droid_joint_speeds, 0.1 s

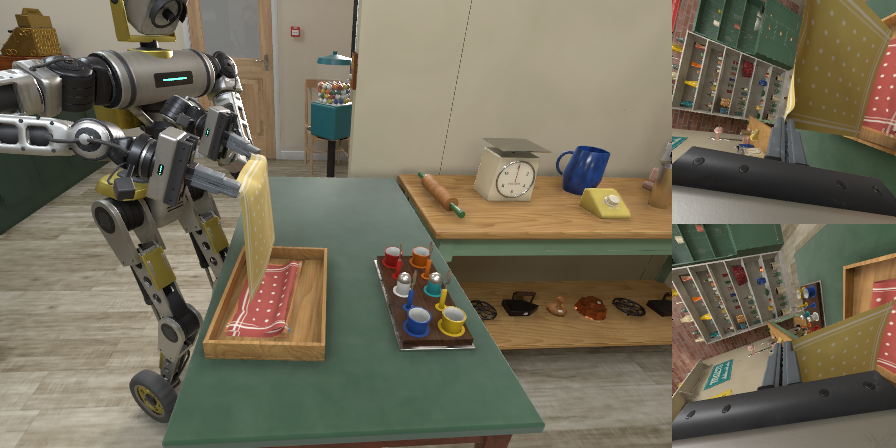R joints 64 83 -70 119 67 -17 -71, 515 -269 307, 81 47 -36, -31 -17 -93, 1. L joints 29 -13 -69 116 -49 -109 -33, 396 -61 296, 94 10 -32, -30 -17 -94, 2. Torso joints 428. Base. Camera 914 -700 543, -38 80 -46, 89 45 4

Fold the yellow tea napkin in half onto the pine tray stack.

[-0.04, 0.19, -0.14, -0.15, 1.20, 0.28, -1.26, 1.00, 0.11, -0.24, -0.25, -0.43, -0.01, -0.21, 0.27, 1.00, 0.007, 0.000, 0.000, 0.00]
